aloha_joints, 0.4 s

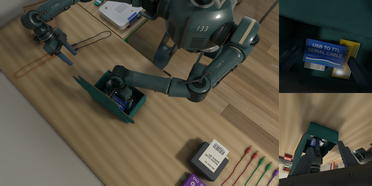R joints 100 63 -82 71 -58 103 -106, 484 -367 970, -4 53 -85, -84 -47 -26, 55. L joints 94 -8 -96 65 -93 83 -110, 497 -119 825, 18 -1 -98, -6 -100 0, 107. Torso joints 252. Base. Camera 701 158 1725, -30 -22 -93, -55 83 -2
[1.645, -0.147, -1.668, 1.135, -1.629, 1.442, -1.915, 0.98, 1.743, 1.102, -1.430, 1.234, -1.017, 1.792, -1.858, 0.50, 0.252, 0.000, 0.000, 0.000]

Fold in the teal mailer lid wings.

[1.752, -0.104, -1.570, 1.143, -1.532, 1.552, -1.894, 0.95, 1.759, 1.103, -1.471, 1.173, -0.901, 1.745, -1.602, 0.50, 0.253, 0.000, 0.000, 0.000]
